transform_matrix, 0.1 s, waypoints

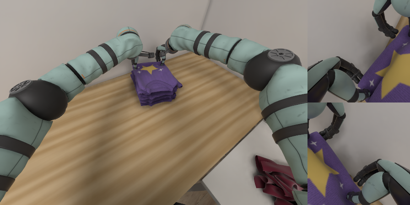R 789 -134 86, 12 4 -99, 93 35 12, 23, tips 13 21 105, 18 57 105, 3 57 105. L 762 0 86, 12 0 -99, -99 -5 -12, 22, tips 13 -22 105, 18 -57 105, 4 -57 105. Base. Head -8 33. Camera 244 -13 426, 62 -12 -78, -13 -99 4
right matrix: -0.351 0.929 0.117 0.789 0.936 0.349 0.038 -0.134 -0.005 0.123 -0.992 0.086; gripper: 0.023; thumb: 0.013 0.021 0.105; index: 0.018 0.057 0.105; middle: 0.003 0.057 0.105
left matrix: 0.046 -0.992 0.120 0.762 -0.999 -0.046 0.004 0.000 0.002 -0.120 -0.993 0.086; gripper: 0.022; thumb: 0.013 -0.022 0.105; index: 0.018 -0.057 0.105; middle: 0.004 -0.057 0.105
base: 0.000 0.000 0.000
head: -0.139 0.578

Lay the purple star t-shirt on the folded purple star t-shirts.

right matrix: -0.351 0.927 0.135 0.793 0.936 0.347 0.054 -0.133 0.003 0.145 -0.989 0.084; gripper: 0.026; thumb: 0.012 0.019 0.105; middle: 0.004 0.057 0.105
left matrix: 0.046 -0.988 0.146 0.765 -0.999 -0.045 0.009 0.001 -0.002 -0.147 -0.989 0.085; thumb: 0.013 -0.022 0.104; middle: 0.004 -0.057 0.106
head: -0.128 0.586
